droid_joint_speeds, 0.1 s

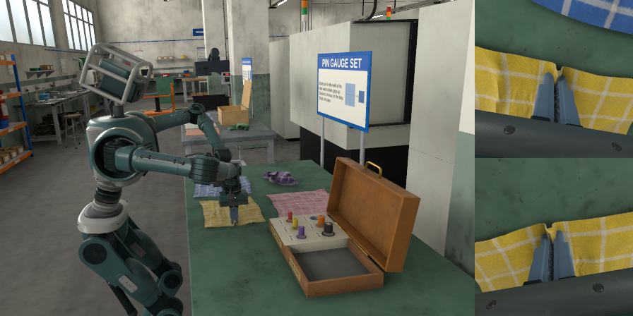R joints 85 32 -106 101 -98 72 -21, 436 -113 14, 0 1 -100, -100 -2 0, 3. L joints 101 27 -127 103 -88 57 -18, 432 124 14, 1 1 -100, 100 0 1, 3. Torso joints 366. Base. Camera 276 -1463 634, 13 96 -26, 99 -15 -5

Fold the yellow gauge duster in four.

[0.02, 0.02, 0.01, 0.03, 0.01, 0.02, 0.00, 0.96, 0.05, 0.03, 0.02, 0.04, 0.02, 0.03, -0.01, 0.95, 0.001, 0.000, 0.000, 0.00]
